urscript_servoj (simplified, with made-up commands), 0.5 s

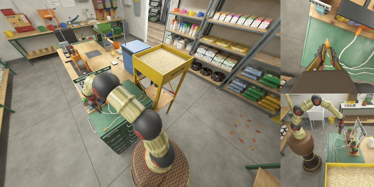R joints -13 27 30 77 -1 46 -7, 657 143 91, -1 -1 -100, 36 -93 1, 11. Torso joints 438. Base. Camera 41 145 906, 50 -42 -76, -63 -77 1
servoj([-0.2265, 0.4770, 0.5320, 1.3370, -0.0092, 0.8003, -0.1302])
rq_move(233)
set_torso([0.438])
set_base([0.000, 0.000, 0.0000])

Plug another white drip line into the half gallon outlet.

servoj([-0.1940, 0.5787, 0.5023, 1.2375, -0.0011, 0.8251, 0.1749])
rq_move(255)
set_base([0.000, 0.000, 0.0001])
